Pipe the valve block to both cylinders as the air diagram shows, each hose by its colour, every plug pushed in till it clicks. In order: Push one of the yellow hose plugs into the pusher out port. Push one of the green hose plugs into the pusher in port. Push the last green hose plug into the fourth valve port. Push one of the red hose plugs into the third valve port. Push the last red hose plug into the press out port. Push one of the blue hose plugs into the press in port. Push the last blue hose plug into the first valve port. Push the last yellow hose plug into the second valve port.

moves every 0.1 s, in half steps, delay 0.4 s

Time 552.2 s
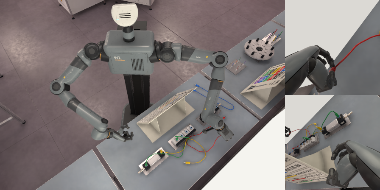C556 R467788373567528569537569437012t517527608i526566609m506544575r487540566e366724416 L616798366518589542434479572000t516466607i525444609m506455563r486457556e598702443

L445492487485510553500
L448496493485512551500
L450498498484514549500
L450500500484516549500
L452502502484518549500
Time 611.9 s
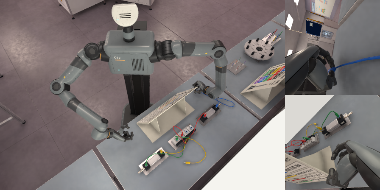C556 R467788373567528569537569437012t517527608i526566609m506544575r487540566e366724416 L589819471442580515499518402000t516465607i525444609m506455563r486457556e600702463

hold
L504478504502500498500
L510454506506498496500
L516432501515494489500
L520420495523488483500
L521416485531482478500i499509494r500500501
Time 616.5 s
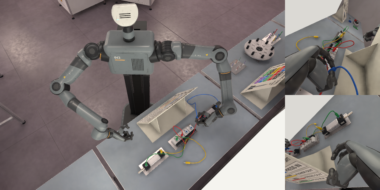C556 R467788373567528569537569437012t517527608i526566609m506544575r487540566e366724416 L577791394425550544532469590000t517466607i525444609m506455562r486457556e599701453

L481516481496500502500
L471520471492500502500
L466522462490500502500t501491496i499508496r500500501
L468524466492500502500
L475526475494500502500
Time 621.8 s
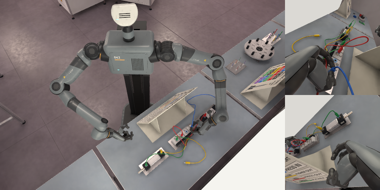C556 R467788373567528569537569437012t517527608i526566609m506544575r487540566e366724416 L570806384430559541529470591000t514465607i525445610m506455563r486457557e598713449

Lt506484492i499516488
L500498498t505489495i499510492m500501502r500501503
L500500500t504500499i500498497m500500506r500501505
Lt503508500i501490498m500501510r500503508
Lt503510501i501489499m500500509r500501506
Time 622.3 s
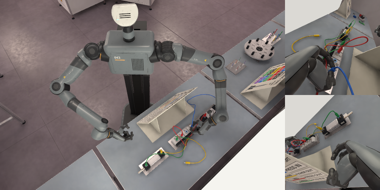C556 R467788373567528569537569437012t517527608i526566609m506544575r487540566e366724416 L570805384430559541529470591000t514465607i525445610m506455563r486457556e598713449

Lt502510501m500500508r500501505
Lt501505500i500497500r500500503
Lt500501500m500500501
Lt500499500m500500499
L502500500i500502500m500500498
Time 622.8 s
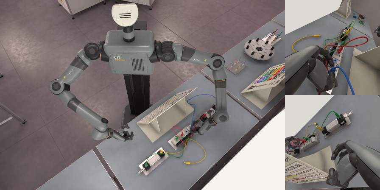C556 R467788373567528569537569437012t517527608i526566609m506544575r487540566e366724416 L570805384430559541529470591008t517471607i525437608m506456573r487459563e598713449

L510500494t500496499i500504499m500501497r500500498
L521496489t500495499i500504499m500500497r500500497
L531492483t500496499m500500497
L537486478t500499500m500500497r500500497
L541478476m500500497r500500497
L545468476m500500497
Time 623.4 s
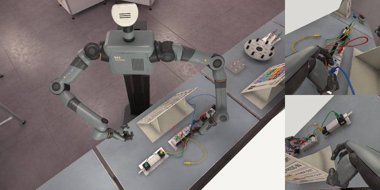C556 R467788373567528569537569437012t517527608i526566609m506544575r487540566e366724416 L571805383430559541529470591012t518474608i526435608m506456574r487459566e598713449

L541460478i500500501m500500499r500500501
L537456480m500500501
L529454483m500500502r500500502
L523452487m500500502r500500502
L516458491m500500502
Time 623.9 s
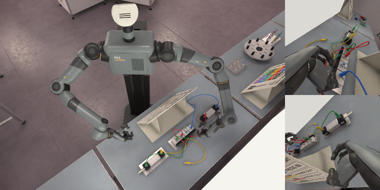C556 R467788373567528569537569437012t517527608i526566609m506544575r487540566e366724416 L581800378430559541529470591007t518471607i525438608m506456570r487459561e597715445

L510464493
L504474496t500502500i500497500m500500503r500500503
L502484498t500503500i501496500
L502492500m500500502
hold
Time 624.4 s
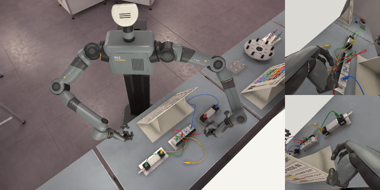C556 R467788373567528569537569437012t517527608i526566609m506544575r487540566e366724416 L589788374430559541529470591007t518471607i525438609m506456572r487459564e597710443

hold
hold
R484484499500500508500 L499488516
R468466496499500518500 L498472534500502504500
R452448496501502530500 L507460552501504516500
R442436493502504538500 L519454565505504528500
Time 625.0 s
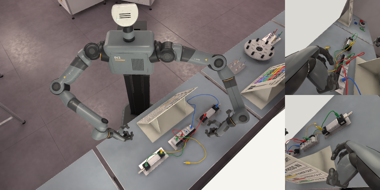C556 R467788373567528569537569437012t517527608i526566609m506544575r487540566e366724416 L589784373430559541529470591012t517474607i526434609m506456575r487459567e598708443

R432426491504506542500 L530450576510492533500
R422420488508508542500e480416509 L534446582517480531500
R416420490510510537500e481422515 L528448577517478521500
R412422492513510529500 L519454567513482511500
R410426494515510523500 L507464550508490504500
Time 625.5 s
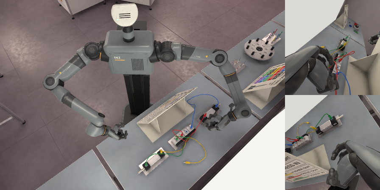C556 R457778372561540568521575437012t517527608i526566609m506544575r487540566e361711416 L591776383425551543534473590012t517474607i526434609m506456575r487459567e599702448

R408428491517512517500 L502472534504496502500
R408430491517512513500 L503486516
R408430493518510509500
R408432497518510505500
R406434499516508503500 L500500502
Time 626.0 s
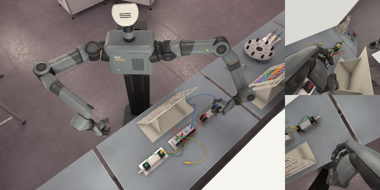C556 R435757370553552567490582444012t517527608i526566609m506544575r487540566e355692421 L597763402412533535524467591012t517474607i526434609m506456575r487459567e598686454

R414444502510504500500
R426454502506502498500
R442466503
R462478504
R482488503
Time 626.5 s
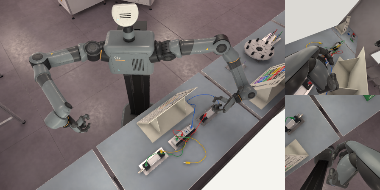C556 R410739369557546568478588459012t517527608i526566609m506544575r487540566e351684430 L598762403412532535524466591012t517474607i526434609m506456575r487459567e598683453

hold
hold
hold
R498500500 B500500501
B500500506
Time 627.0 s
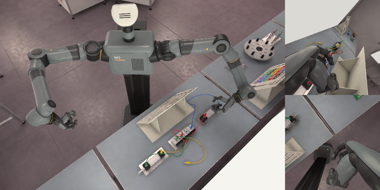C556 R396731370558544568478589461012t517527608i526566609m506544575r487540566e350682435 L597761404412532535524466591012t517474607i526434609m506456575r487459567e598683453

B500500513
B500500520
R504500500 B500500527
B500500533
L502500502 B500500539
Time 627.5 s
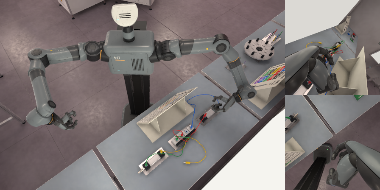C556 R397731369557544569479590461012t517527608i526566609m506544575r487540566e350682434 L598761405412532534523466591012t517474607i526434609m506456575r487459567e598683454

B500500544
R500498500 B500500550
B500500555
R502500499 B500500559
B500500564
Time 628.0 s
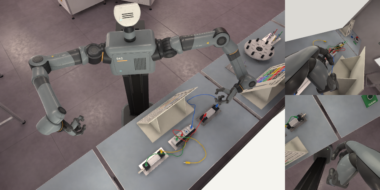C556 R411731361549544575483590459012t517527608i526566609m506544575r487540566e355682422 L606761420408532524512466593012t517474607i526434609m506456575r487459567e600683467

R502500501 L501500503 B500500569
B500500573
B500500576
B500500579
B500500581
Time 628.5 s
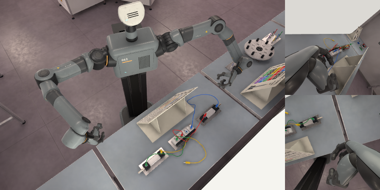C556 R438731350531544584493590456012t517527608i526566609m506544575r487540566e370682398 L616761451405532503492466594012t517474607i526434609m506456575r487459567e599683494

B500500584
B500500585
L499500502 B500500585
B500500586
B500500586
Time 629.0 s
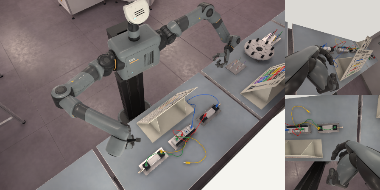C556 R477731346506544590506590456012t517527608i526566609m506544575r487540566e398682372 L618761494409532476465466587012t517474607i526434609m506456575r487459567e590683530

B500500586
B500500586
B500500583
B500500580
B500500577
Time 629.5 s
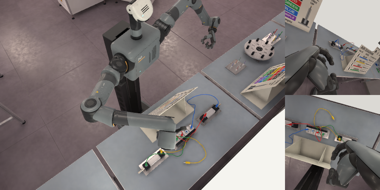C556 R519731354477544587519590460012t517527608i526566609m506544575r487540566e435682354 L606762539421532448439466572012t517474607i526434609m506456575r487459567e568683564

B500500574
B500500571
B500500566
B500500561
L502500498 B500500557
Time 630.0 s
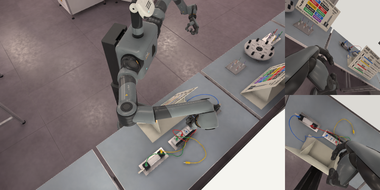C556 R554731374452544576530590467012t517527608i526566609m506544575r487540566e475682349 L582762576440532427420466550012t517474607i526434609m506456575r487459567e538683589

B500500552
B500500546
R498500498 B500501541
B500501535
B500501528
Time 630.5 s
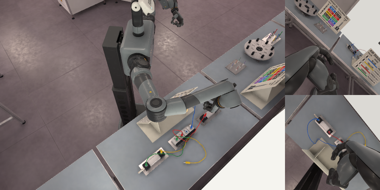C556 R577731397435544562537590476012t517527608i526566609m506544575r487540566e507682353 L556762599459532415411466530012t517474607i526434609m506456575r487459567e509683602

R500500498 B499501522
B499501516
R499500496 L502498496 B500501509
hold
hold
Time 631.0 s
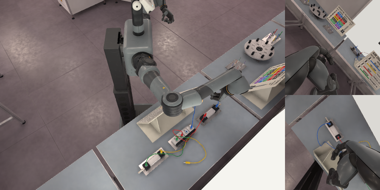C556 R587731411428544553540590481012t517527608i526566609m506544575r487540566e525682360 L539762609471532410407466518012t517474607i526434609m506456575r487459567e491683606

L500500500
hold
hold
hold
hold
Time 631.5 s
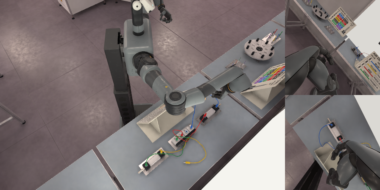C556 R588731414426544551541590482012t517527608i526566609m506544575r487540566e528682361 L536761611473532409407466515012t517474607i526434609m506456575r487459567e487683606

hold
B500500500 E496500
E478503
E447507
E413511
E386514
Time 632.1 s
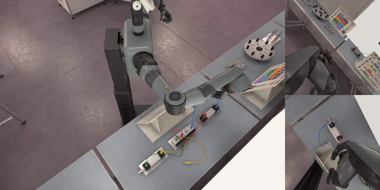C556 R588731413426544552541590482012t517527608i526566609m506544575r487540566e528682361 L536761611473532409407466516012t517474607i526434609m506456575r487459567e487683606

E374515
E379515
E399512
E433508
hold
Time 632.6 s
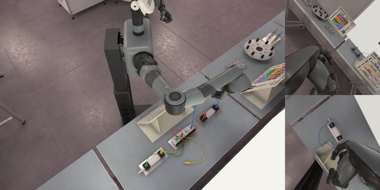C556 R588731413426544552541590482012t517527608i526566609m506544575r487540566e528682361 L536761611473532409407466516012t517474607i526434609m506456575r487459567e487683606

hold
hold
hold
hold
hold
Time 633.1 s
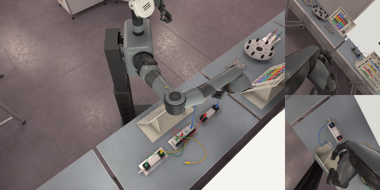C556 R588731413426544552541590482012t517527608i526566609m506544575r487540566e528682361 L536761611473532409407466516012t517474607i526434609m506456575r487459567e487683606

R497514484
R495532468499502498500
R492548452492508496500
R489560439482516494500
R486568429474524493500
R482574424468530492500
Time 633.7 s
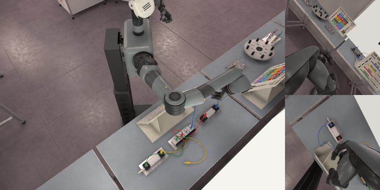C556 R588733411427544552541590482012t517527608i526566609m506544575r487540566e527682361 L536762611473532409407466516012t517474607i526434609m506456575r487459567e487683606

R481576423464536493500
R480576421462538495500
R477574421462536500500
R476574422463536505500
R474574420461536509500
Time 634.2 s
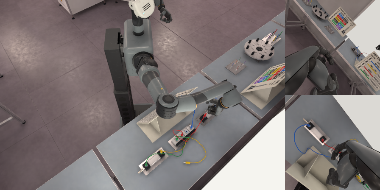C556 R585751393440559554539581455012t517527608i526566609m506544575r487540566e518682357 L536761611473532409407466516012t517474607i526434609m506456575r487459567e487683606

R474572420460534511500
R473572422460532514500
R470572421458530518500
R467572421458526521500
R467570421458524524500e542546510
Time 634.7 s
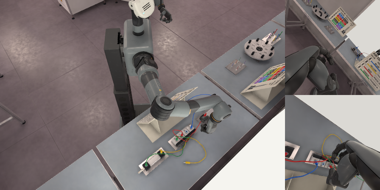C556 R579772371456576548514559420012t517527608i526566609m506544575r487540566e513683356 L536761611473532409407466516012t517474607i526434609m506456575r487459567e487683606

R466572422457522527500e551554515
R467568424456518528500
R466566430459514528500
R467562437462510526500
R470552447468506521500
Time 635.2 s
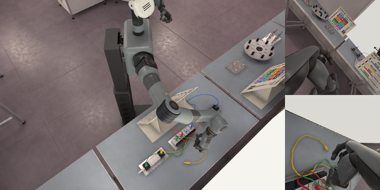C556 R570791349450582530483524405012t517527608i526566609m506544575r487540566e520693357 L536761611473532409407466515012t517474607i526434609m506456575r487459567e487683606

R475544459474504519500
R481532474482502512500
R486524486488500507500
R493512495
hold
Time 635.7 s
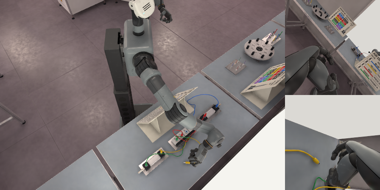C556 R561807331434575510471487405012t517527608i526566609m506544575r487540566e532711364 L537761611473532409407466515012t517474607i526434609m506456575r487459567e487683606

hold
R500514500500496500500
R497528500500494500500
R497538500501492502500
R497540500501490502500
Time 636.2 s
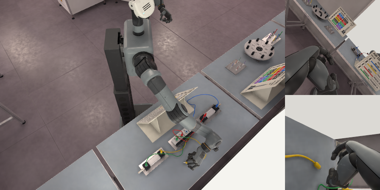C556 R559811328431572505471479407012t517527608i526566609m506544575r487540566e535719367 L536761611473532409407466516012t517474607i526434609m506456575r487459567e487683606

R498536501500492500500
R498530501
R500522500
R500512500
R499508498t502499500
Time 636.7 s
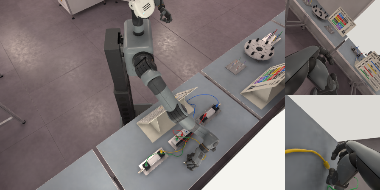C556 R558820328430571501478479405012t517527608i526566609m506544575r487540566e536724370 L536761611473532409407466515012t517474607i526434609m506456575r487459567e487683606

hold
Rt503499501
R500508500
Rt503501501i500497500
R500506500t502504501i500495500
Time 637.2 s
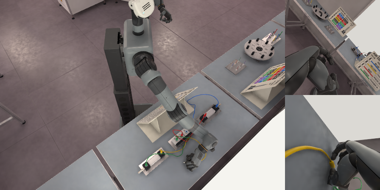C556 R558823328430571500478479405012t515527607i526566609m506544575r487540566e536728373 L536762611473532409407466516012t517474607i526434609m506456575r487459567e487683606

hold
Ri500494499
R498506501t501503500i499494499
hold
Rt501497500i499495500
Ri499495500
hold
Ri500495500
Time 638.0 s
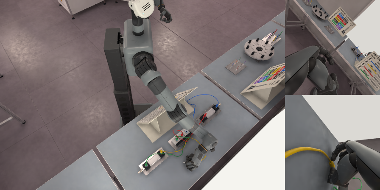C556 R558823328430571500478478405006t516530608i525562609m506544575r487540566e536728373 L536762611473532409407466516012t517474607i526434609m506456575r487459567e487683606

Ri500495500
Ri500495500
Ri500494499
hold
Ri499494499
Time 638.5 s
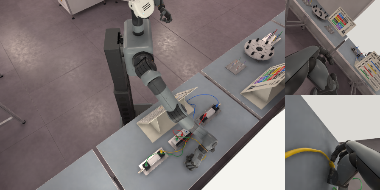C556 R558823327430571499478478405006t517529607i525558609m506544575r487540566e536728373 L536761611473532409407466516012t517474607i526434609m506456575r487459567e487683606

Rt501502500i500498499
Rt501504499i500496498m500500497r500500498
Rr500500497
Rt501504499i500495498m500500497
Rt500505499i499493497m500500497r500500497
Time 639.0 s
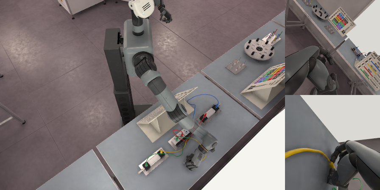C556 R558822327430572499478478405005t517528607i525555609m506544575r487540566e536728373 L536761611473532409407466516012t517474607i526434609m506456575r487459567e487683606

R501510507t501510496i499488493m500500497r500500497
R502512509504500499500t502516493i498483489m500500497
R502506509t503516492i499482488m500500497r500500497
R502500509t504517493i499481488m500500497
R501492507i499480487m500500497r500501497e505484493
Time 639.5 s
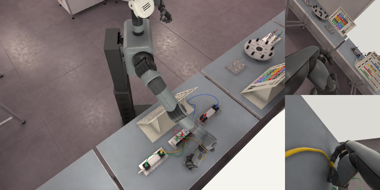C556 R558823327430571499478478405002t517531607i525555609m506544571r487540563e536728373 L536761611473532409407466516012t517474607i526434609m506456575r487459567e487683606

R501484504t505516493m500500497
R500476500t505515493i499482487m500500497
R497476500t505511496i499486490r500501498
R500484500t504506498i499490493m500501498
Rm500501499r500501499
